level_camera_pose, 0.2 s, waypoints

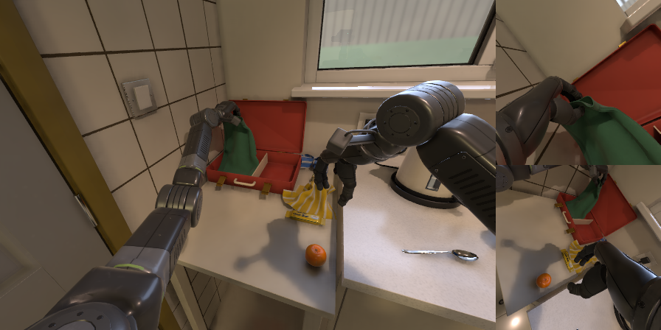R 164 284 353, 0 100 0, -32 0 95, 46, tips 15 17 124, 24 77 125, 6 78 125, -10 40 66, -21 39 60. L -68 260 842, 26 70 67, -25 71 -65, 1, tips 16 -41 123, 23 -58 125, 6 -57 125, -10 -43 56, -22 -42 51. Base. Head 42 25. Camera 1337, -4 50 87, 100 7 0
R541571338500600500468500595046t500500500i500500500m500500500r500500500l500500500 L483565461526570567475571435001t500500500i500500500m500500500r500500500l500500500 B500500500 E500500

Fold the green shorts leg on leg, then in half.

Rt500499500m500501500 L483564461526570567475571435000t501485494i498510496m500506497l501501501 E496501
